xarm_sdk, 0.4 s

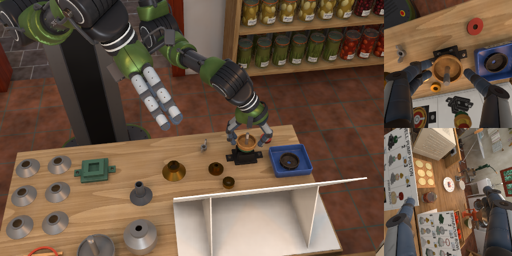R 792 159 484, 75 34 -57, 65 -21 73, 126, tips 0 -75 146, 12 74 147, -12 74 147. L 579 430 82, 0 0 -100, 51 86 0, 61, tips 0 39 145, 12 -39 147, -12 -39 147. Camera 1242 58 968, -64 19 -74, 30 95 -1
right.set_servo_cartesian([792.0, 158.7, 483.8, 128.1, -22.4, 98.0])
right.set_gripper_position(850)
right.move_thumb(0.0, -74.9, 145.6)
right.move_index(11.5, 73.6, 146.7)
right.move_middle(-11.5, 73.6, 146.7)
left.set_servo_cartesian([578.7, 430.3, 81.9, -179.7, -0.1, 149.6])
left.set_gripper_position(414)
left.move_thumb(0.0, 39.5, 145.2)
left.move_index(11.5, -39.1, 146.9)
left.move_middle(-11.5, -38.9, 146.7)

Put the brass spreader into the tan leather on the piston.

left.set_servo_cartesian([579.7, 423.8, 112.6, -179.7, -0.1, 149.6])
left.set_gripper_position(265)
left.move_thumb(0.0, 27.6, 145.2)
left.move_index(11.5, -27.1, 147.0)
left.move_middle(-11.5, -26.8, 146.7)
